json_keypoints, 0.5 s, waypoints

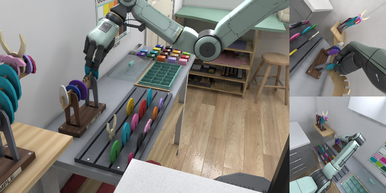R 742 153 181, 34 6 -94, 13 99 11, 2, tips 19 45 149, 31 65 150, 8 67 149, -13 51 68. Base. Camera 343 1002 580, 21 -84 -50, -97 -26 3
{"arm": {"points": [700.7, 146.7, 293.4, 740.4, 142.7, 179.6, 743.2, 164.0, 181.9], "thumb": [19.0, 45.5, 148.7], "index": [30.8, 65.0, 150.3], "middle": [7.9, 67.3, 149.4], "ring": [-13.5, 51.3, 67.8]}, "base": [0.0, 0.0, 0.000]}

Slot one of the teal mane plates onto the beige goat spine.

{"arm": {"points": [700.6, 146.7, 277.0, 740.3, 143.2, 163.3, 743.0, 163.4, 165.5], "thumb": [19.5, 51.0, 147.2], "index": [30.3, 62.5, 149.3], "middle": [7.9, 65.3, 148.4], "ring": [-13.5, 50.5, 68.3]}, "base": [0.1, 0.0, 0.000]}
